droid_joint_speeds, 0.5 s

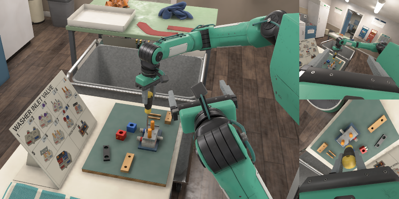R joints 35 58 -38 111 66 -100 95, 513 -370 235, 0 0 -100, 83 55 0, 31. L joints 44 22 -6 109 -66 86 -19, 519 123 595, -14 -99 -7, -97 12 21, 110. Torso joints 861. Base. Camera 786 742 1028, -20 -80 -57, -98 22 4

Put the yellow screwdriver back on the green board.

[0.04, 0.07, 0.16, -0.32, 0.05, -0.01, 0.27, 0.80, 0.00, 0.00, 0.00, 0.00, 0.00, 0.00, 0.00, 0.00, 0.000, 0.000, 0.000, 0.000]
